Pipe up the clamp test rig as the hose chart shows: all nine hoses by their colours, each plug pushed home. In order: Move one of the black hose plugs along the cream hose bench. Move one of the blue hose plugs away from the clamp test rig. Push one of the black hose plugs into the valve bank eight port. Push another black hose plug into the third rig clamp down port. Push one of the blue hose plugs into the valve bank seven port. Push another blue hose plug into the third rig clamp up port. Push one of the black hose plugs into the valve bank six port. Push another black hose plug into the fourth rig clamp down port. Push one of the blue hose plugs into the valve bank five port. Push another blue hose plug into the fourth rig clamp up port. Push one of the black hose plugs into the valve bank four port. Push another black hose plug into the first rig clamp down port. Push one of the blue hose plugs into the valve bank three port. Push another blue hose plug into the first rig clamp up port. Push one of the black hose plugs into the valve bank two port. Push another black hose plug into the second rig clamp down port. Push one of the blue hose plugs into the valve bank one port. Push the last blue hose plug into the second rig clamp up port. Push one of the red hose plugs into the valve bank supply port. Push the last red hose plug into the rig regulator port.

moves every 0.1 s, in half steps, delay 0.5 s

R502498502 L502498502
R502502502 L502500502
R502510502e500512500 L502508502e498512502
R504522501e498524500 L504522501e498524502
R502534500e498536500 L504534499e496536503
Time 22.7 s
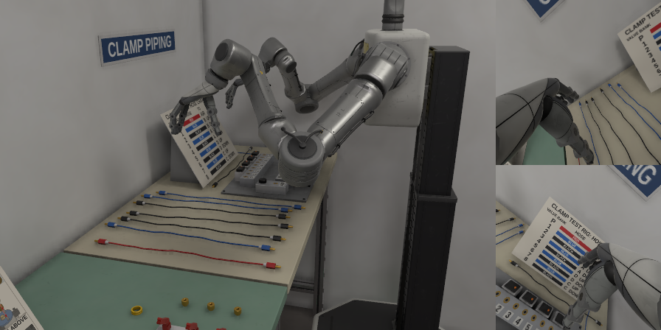C519 R497589685500600500403500523104t509490633i525612635m507613635r489613631e562592736 L464582566500600500597500477104t509510633i525388635m507387635r489387631e531585503

R502542500e500542500 L502542500e498544502
R502552502e506548501 L502550502e502548502
R502550502e506548501 L502550502e502548502
R502544502e502544500 L504544501e500544502
R504538501e498540500 L502536502e496540503
R504538501e498540500 L502536502e496540503
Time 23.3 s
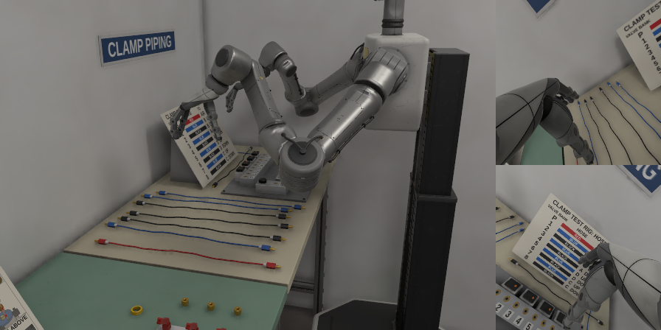C519 R497595685500600500403500523104t509490633i525612635m507613635r489613631e562599736 L464588566500600500597500477104t509510633i525388635m507387635r489387631e531592503

R502540502e500542500 L502540500e498542502
R502538500e498542498 L502540500e498542502
R502540500e498542500 L502538502e498542502
R502540502e500542500 L504540501e498542502
R502542502e500542500 L504540501e498542502
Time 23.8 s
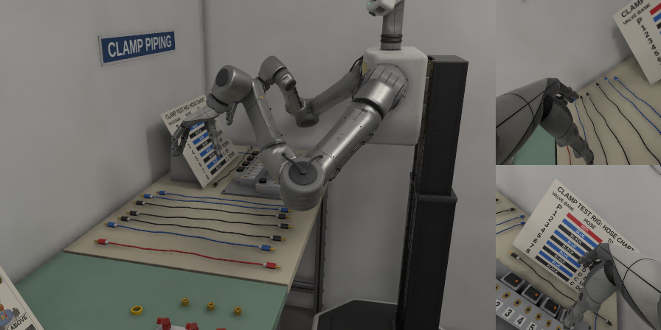C519 R497607685500600500403500523104t509490633i525612635m507613635r489613631e563611736 L464600566500600500597500477104t509510633i525388635m507387635r489387631e532603503

R502540502e500542500 L502540502e498542502
R502538502e498540500 L502538502e496540503
R502540500e500542500 L502540500e498542502
R504540499e500542500 L502538500e498542502
R504540501e500542500 L502538502e498542502
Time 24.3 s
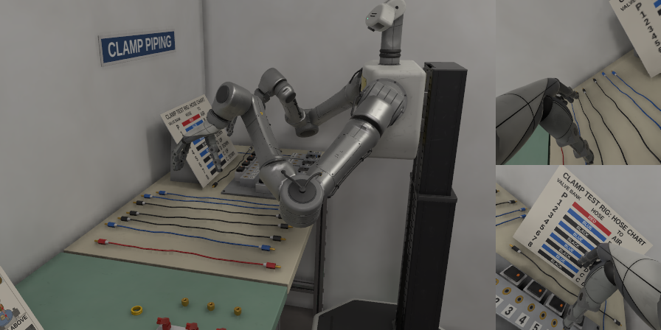C519 R496618685500600500403500523104t509490633i525612635m507613635r489613631e563622736 L464612566500600500597500477104t509510633i525388635m507387635r489387631e532615503

R502536502e498540500 L502536502e496540503
R502530502e494536499 L502530502e494536503
R502520500e492526499 L502518500e492526503
R502498502 L502498502
hold
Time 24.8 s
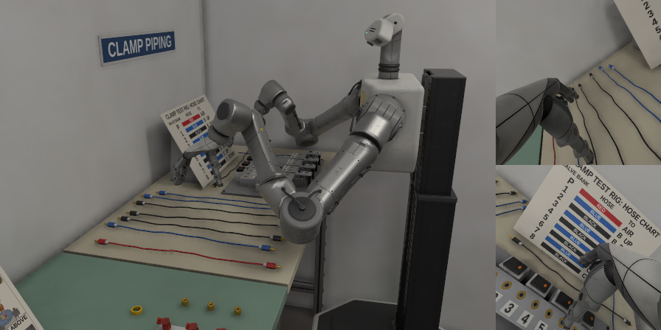C519 R497629685500600500403500523104t509490633i525612635m507613635r489613631e563633736 L464623566500600500597500477104t509510633i525388635m507387635r489387631e532626503

hold
hold
hold
R502496500 L506496497
R498480488e481474505 L516490477e516474465
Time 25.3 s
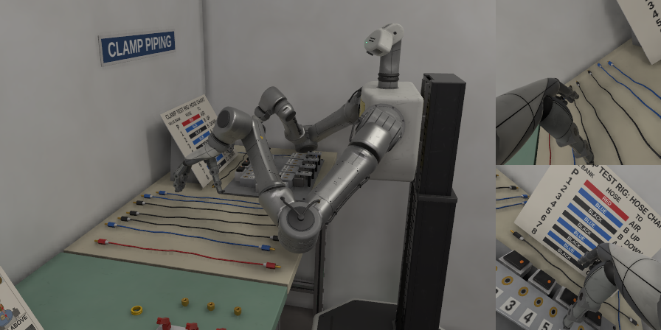C519 R497634685500600500403500523104t509490633i525612635m507613635r489613631e563637736 L464627566500600500597500477104t509510633i525388635m507387635r489387631e531629503

R494462475e462442515 L528482452e536460439
R492444463e448414517 L543472430
R490434457e443400510 L551468418
R490434457e448404503 L554466411
R491440461e455416496 L555464409e578466438
R493450469e464434492 L557464409e586458436
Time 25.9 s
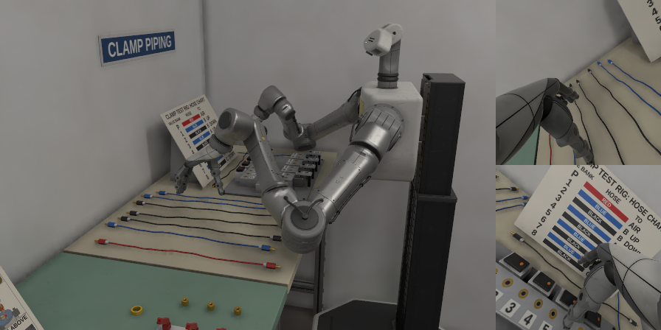C519 R496630682500600500403500523104t509490633i525612635m507613635r489613631e559631737 L467626561500600500597500477104t509510633i525388635m507387635r489387631e535625497

R496460476e474450492 L557464409
R500476488 L555464409
L553464410e577478466
L550468416e570476472
L546470427e554488483
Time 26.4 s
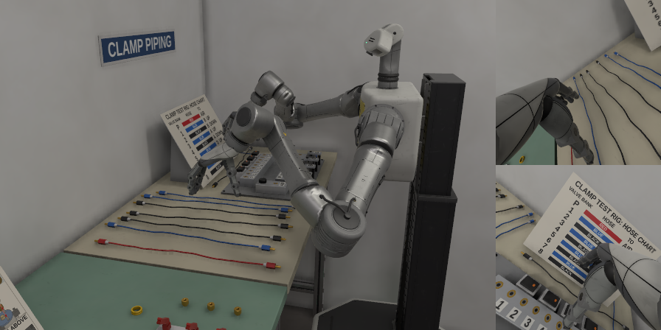C519 R493615672501600501403500523104t509490633i525612635m507613635r489613631e546608738 L480617538499600500597501477104t509510633i525388635m507387635r489387631e556618480

L536476441e544488486
L527482457e540478485
L516490477e523482490
hold
hold
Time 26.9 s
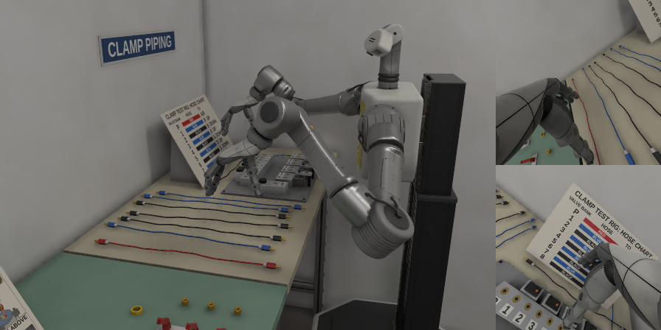C519 R492612670501600500403500523104t509490633i525612635m507613635r489613631e544605737 L493609516499600501597501477104t509510633i525388635m507387635r489387631e575615473

hold
hold
hold
R505498503 L504496501
R505498503
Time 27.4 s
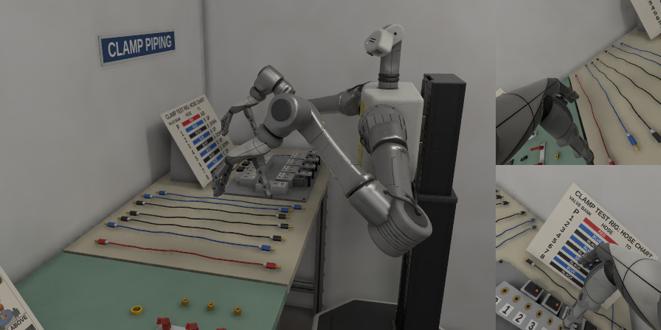C519 R492612670500600500403500523104t509490633i525612635m507613635r489613631e544605737 L497607510500600500597500477104t509510633i525388635m507387635r489387631e580612471

L505496503
hold
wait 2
B499505500
B496513501
B493523501
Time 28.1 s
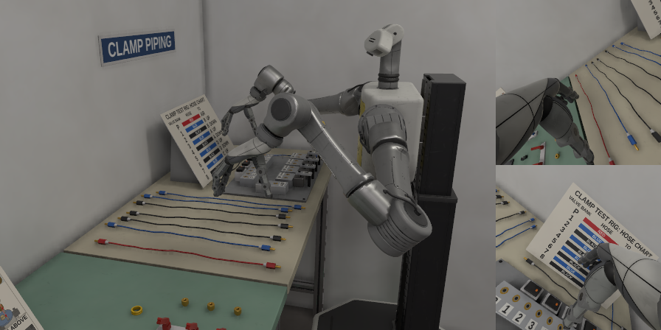C519 R493612670500600500403500523104t509490633i525612635m507613635r489613631e544605737 L497606510500600500597500477104t509510633i525388635m507387635r489387631e580612471

B490533502
B487542503
B485549503
B483555503
R502498500 B481560504
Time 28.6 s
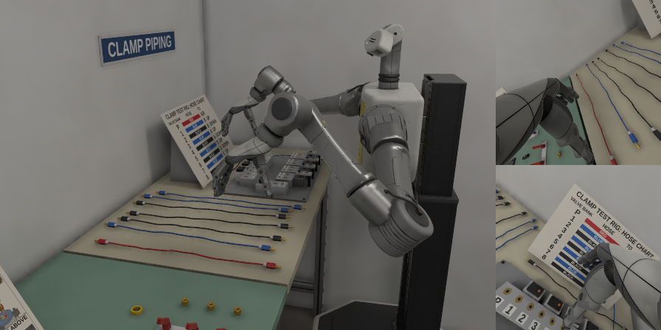C519 R493612666501600500403501523104t509490633i525612635m507613635r489613631e544605732 L498606505500600500597500478104t509510633i525388635m507387635r489387631e581612465

B480564505
B480567504
B479568504
B479567504
B480564505
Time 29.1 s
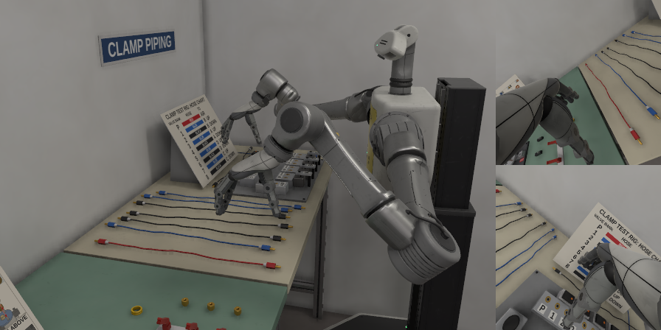C519 R494612636501600500402501521104t509490633i525612635m507613635r489613631e545605703 L501606476500600500598500479104t509510633i525388635m507387635r489387631e585612437

B482560504
B483555504
B485549503
B488541503
B490533502
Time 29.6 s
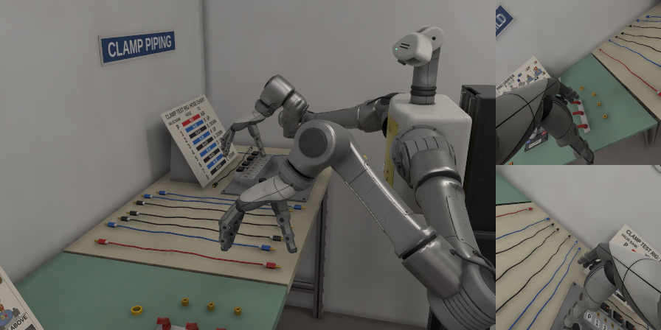C519 R497612596500600500402500520104t509490633i525612635m507613635r489613631e547605665 L506607436500600500598500480104t509510633i525388635m507387635r489387631e590612400

B493523502
B496514501
hold
hold
hold
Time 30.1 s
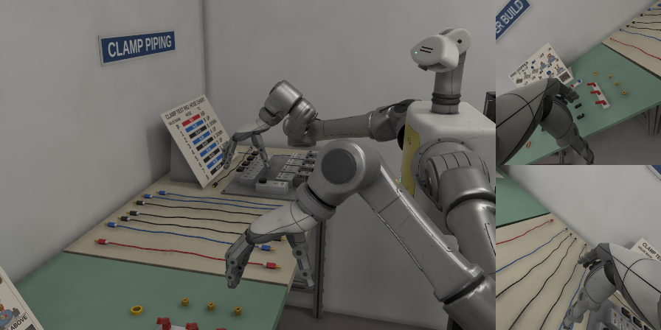C519 R498612570500600500402500519104t509490633i525612635m507613635r489613631e548605639 L510607410500600500598500481104t509510633i525388635m507387635r489387631e594612374

hold
hold
hold
Ri498500500m499486499r500495501
Ri495500500m498458489r499471498
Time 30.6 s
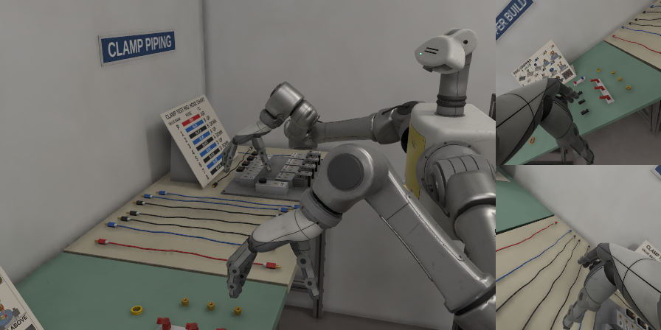C519 R499612567500600500402500519104t509490633i525612635m507613635r489613631e548605635 L510606407500600500598500481104t509510633i525388635m507387635r489387631e595612370

Ri493500500m499441463r499437474
Ri494500499m501453449r501439447
Rm502478459r505467448
Rm501495481r503493469
Rr499500489
